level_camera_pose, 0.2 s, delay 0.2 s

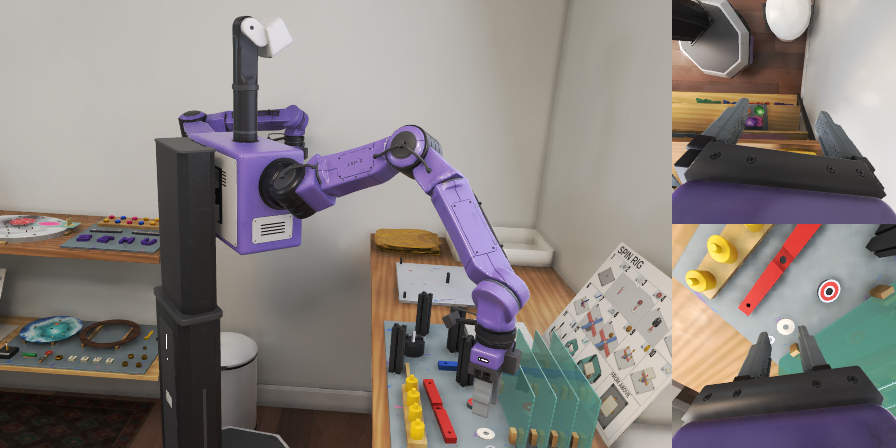R 296 592 900, 0 100 0, 55 0 84, 39. L -128 433 1941, 0 100 0, 21 0 98, 94. Base. Camera 666, 1 29 96, 100 -5 0
R574648475500600500555500584039 L468608735500600500521500598094 B500500500

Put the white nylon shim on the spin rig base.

R574651475500600500555500584039
